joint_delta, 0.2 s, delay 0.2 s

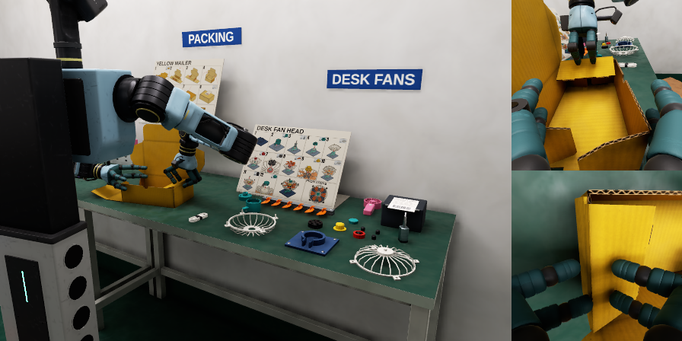R joints 50 39 -66 107 66 -82 -31, 433 -84 61, 3 24 -97, -2 97 24, 26, tips 19 -22 108, 19 21 107, -19 20 108, -19 -12 102. L joints 10 47 -37 90 138 -63 -22, 401 100 86, 3 -100 -9, -99 -2 -10, 112, tips 19 66 131, 19 -66 131, -19 -67 131, -19 67 131. Torso joints 715. Base. Camera -737 -784 455, 92 32 -24, 33 -94 0

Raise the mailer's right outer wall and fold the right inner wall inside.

R499495497485503501489501t500500501i500501502m500501500r500483510 L505493495486502494508500t500500500i500499499m500504501r500497501 B500500500
